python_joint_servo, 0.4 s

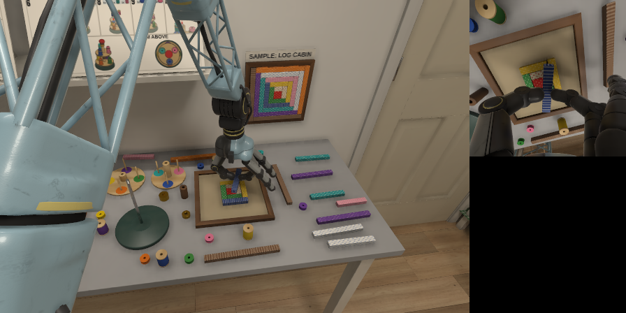R joints -7 47 -9 106 8 26 79, 710 -17 73, 2 -6 -100, 8 -100 6, 10, tips 0 -18 158, 30 114 166, 0 15 160, -30 114 166. Torso joints 541. Camera 92 -165 679, 75 19 -63, 25 -97 1
arm.servo_j([-0.122, 0.829, -0.162, 1.846, 0.145, 0.455, 1.378])
arm.gripper.move(0.010)
arm.move_thumb(0.000, -0.018, 0.158)
arm.move_index(0.030, 0.114, 0.166)
arm.move_middle(0.000, 0.015, 0.160)
arm.move_ring(-0.030, 0.114, 0.166)
torso.move(0.541)

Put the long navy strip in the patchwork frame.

arm.servo_j([-0.171, 0.846, -0.100, 1.908, 0.063, 0.363, 1.242])
arm.gripper.move(0.006)
arm.move_thumb(0.000, -0.016, 0.156)
arm.move_index(0.030, 0.114, 0.165)
arm.move_middle(0.000, 0.012, 0.159)
arm.move_ring(-0.030, 0.115, 0.165)
